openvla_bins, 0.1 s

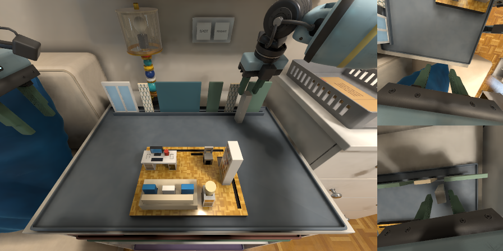R 204 -120 466, -3 54 84, 99 -8 9, 40. L -321 -13 288, 1 70 72, -5 71 -70, 45. Base. Head 0 45. Camera 391, 0 -71 -71

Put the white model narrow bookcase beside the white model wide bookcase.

128 133 132 128 128 128 92 128 128 128 128 128 128 105 128 128 128 128 128
